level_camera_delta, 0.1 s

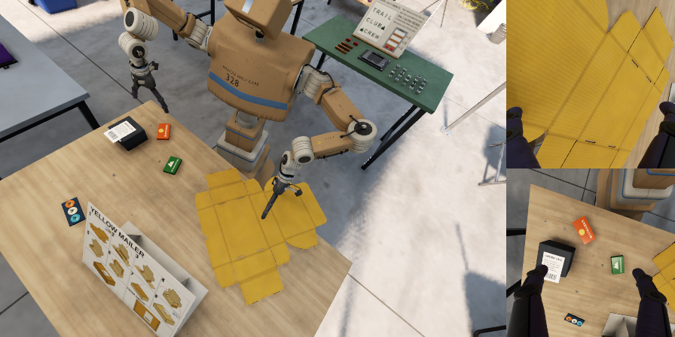R -317 699 716, 0 100 0, 91 0 -42, 126, tips 0 -74 146, 0 74 147. L 209 888 380, -17 90 -39, -48 -42 -77, 126, tips 0 101 127, 0 -102 128. Base. Camera 952, 12 84 53, 99 -15 0

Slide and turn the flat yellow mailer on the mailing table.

R500500500500500500500 L450500543504500504500t500500500i500500501 B500500500
